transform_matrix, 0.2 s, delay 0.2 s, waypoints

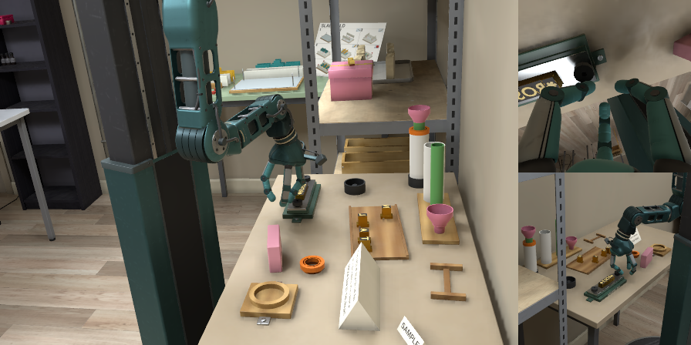R 65 232 60, -8 -24 -97, -31 -91 26, 34, tips 0 -24 153, 23 13 152, -22 13 153. Base. Camera 850 -805 647, -59 72 -36, 79 60 -10
matrix: 0.946 -0.313 -0.081 0.065 -0.324 -0.914 -0.244 0.232 0.003 0.257 -0.966 0.060; gripper: 0.034; thumb: 0.000 -0.024 0.153; index: 0.023 0.013 0.152; middle: -0.022 0.013 0.153
base: 0.000 0.000 0.000

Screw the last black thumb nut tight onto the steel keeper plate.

matrix: 0.946 -0.315 -0.071 0.089 -0.323 -0.922 -0.214 0.260 0.003 0.226 -0.974 0.058; gripper: 0.036; thumb: 0.000 -0.026 0.153
